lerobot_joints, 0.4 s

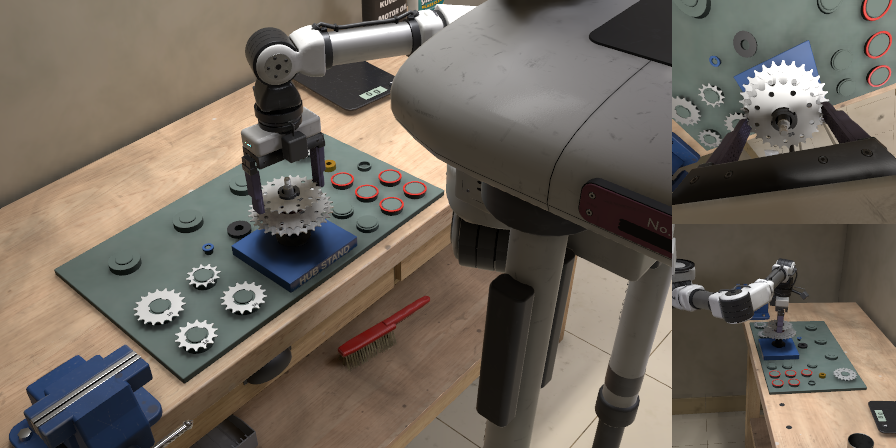R joints 64 100 -80 124 106 -93 72, 622 0 133, -3 2 -100, -18 -98 -1, 99. Torso joints 662. Base. Camera -149 628 840, 57 -54 -62, -71 -70 -6
{"j1.pos": 63.8, "j2.pos": 99.9, "j3.pos": -79.8, "j4.pos": 124.1, "j5.pos": 105.8, "j6.pos": -92.8, "j7.pos": 71.7, "grip.pos": 90, "t1.pos": 662.2, "forward.pos": 0.0, "left.pos": 0.0, "turn_left.pos": 0.0}

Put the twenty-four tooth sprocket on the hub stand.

{"j1.pos": 64.2, "j2.pos": 99.5, "j3.pos": -80.5, "j4.pos": 125.4, "j5.pos": 103.5, "j6.pos": -91.7, "j7.pos": 72.4, "grip.pos": 73, "t1.pos": 662.2, "forward.pos": 0.0, "left.pos": 0.0, "turn_left.pos": 0.0}
